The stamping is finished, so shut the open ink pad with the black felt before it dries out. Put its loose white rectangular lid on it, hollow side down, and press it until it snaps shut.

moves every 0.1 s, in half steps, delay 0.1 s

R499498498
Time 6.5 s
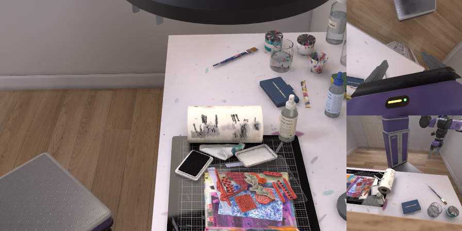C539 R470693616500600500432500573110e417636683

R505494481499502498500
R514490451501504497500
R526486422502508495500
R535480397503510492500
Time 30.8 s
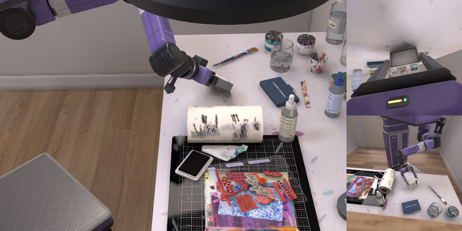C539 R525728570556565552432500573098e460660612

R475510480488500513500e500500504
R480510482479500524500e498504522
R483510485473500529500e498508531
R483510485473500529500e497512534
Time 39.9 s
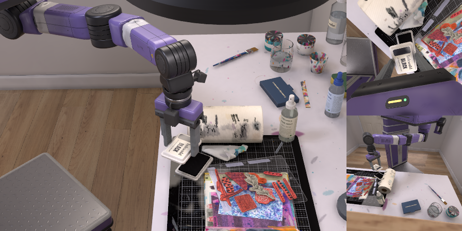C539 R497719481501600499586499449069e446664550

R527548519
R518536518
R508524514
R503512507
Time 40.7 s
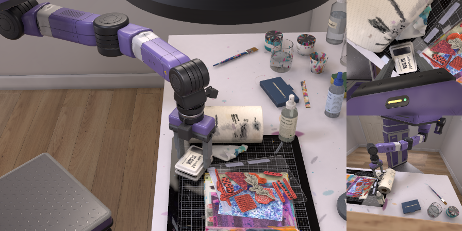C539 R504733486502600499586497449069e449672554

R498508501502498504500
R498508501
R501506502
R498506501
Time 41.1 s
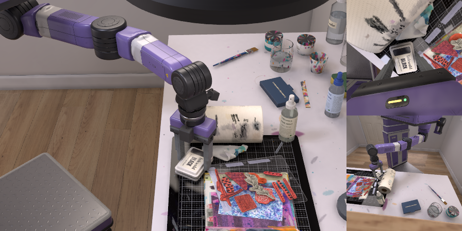C539 R504735486500600500586499450069e448673551

R497504499
hold
hold
R498500501498500501500
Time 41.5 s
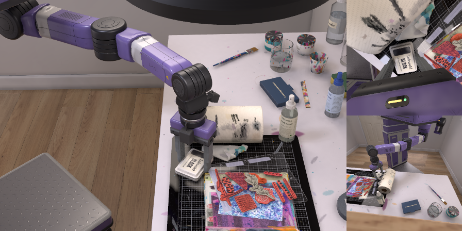C539 R504736486500600500586499450069e448673551

hold
R496500502500500500500
R494500502
R491500504501500502500
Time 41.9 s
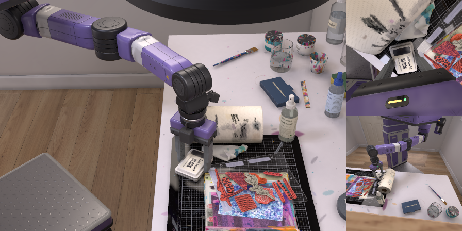C539 R504736486500600500586499449069e448673551

R490500506
R488500507
R488500507
R492502506
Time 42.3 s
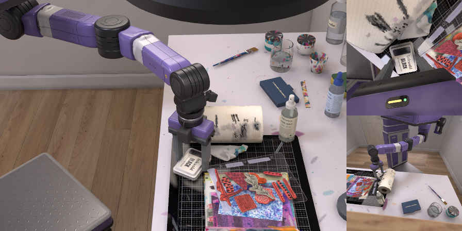C539 R502736487500600500586500449069e450674555

R495504504
R497508503
R497514503
R497518503
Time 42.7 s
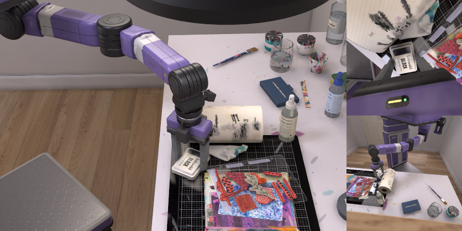C539 R501736487500600500586500449069e451674556

R497520503
R496520502
hold
R496516502
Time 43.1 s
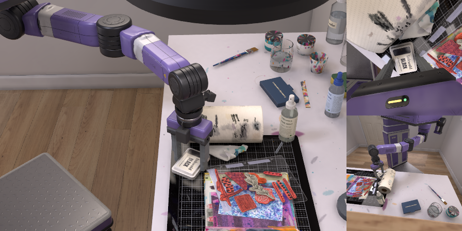C539 R501736487500600500586500449069e451674556

R497510503
R497504503
R497498503
R496494502
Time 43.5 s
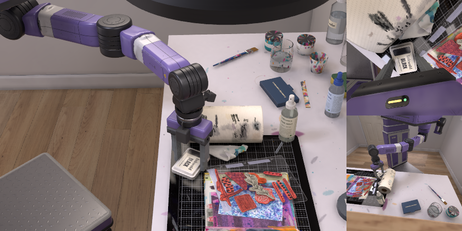C539 R501736487500600500586500449069e451674556

R496492502
hold
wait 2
R499498503
R498500501
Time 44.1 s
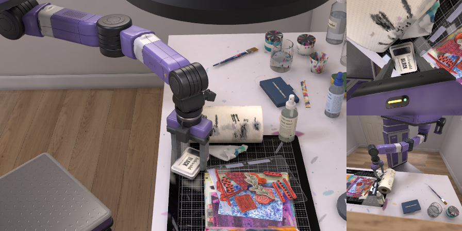C539 R501736487499600500586500449069e451674556

R498500501
R498500501500500500511
hold
hold
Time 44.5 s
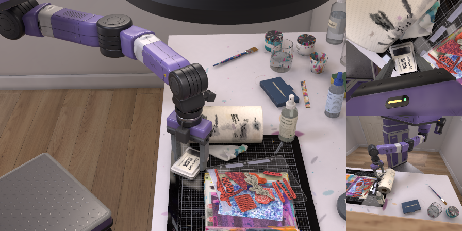C539 R501736488499600500586500449080e451674556

hold
R498496501
R498486501
R498470501
R488448498e498468505
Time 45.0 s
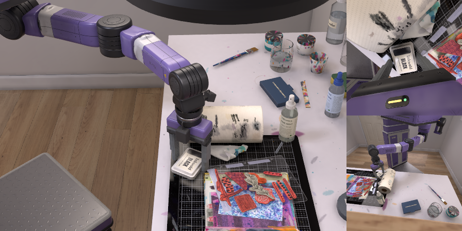C539 R501736488499600500586501449080e451674556

R477430497
R468418496
R465418495
R468428496
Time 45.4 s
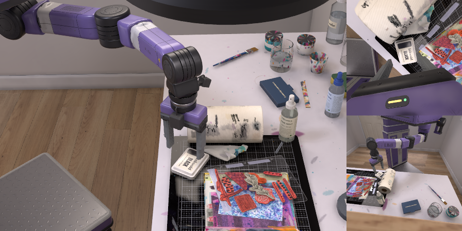C539 R497722487500600500586500449080e451666557

R475446497
R487470499
hold
hold
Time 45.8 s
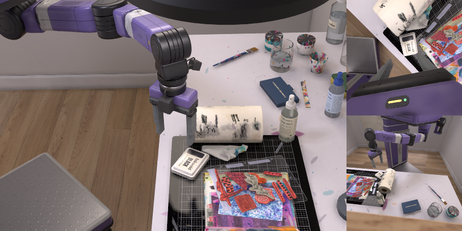C539 R492710486500600500586500449080e450660557

hold
hold
hold
hold
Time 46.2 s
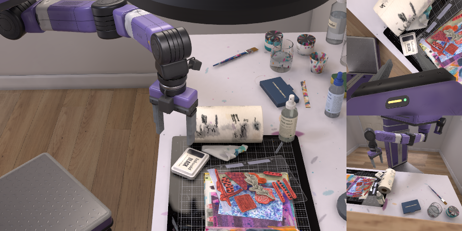C539 R492710486499600500586501449080e450660557

hold
hold
hold
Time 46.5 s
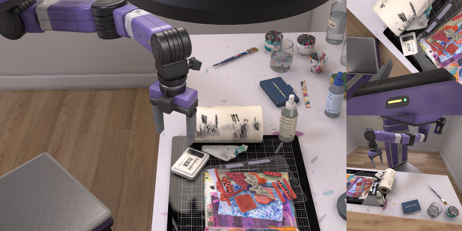C539 R492710486499600500586501449080e450660557

hold
R498496501
done
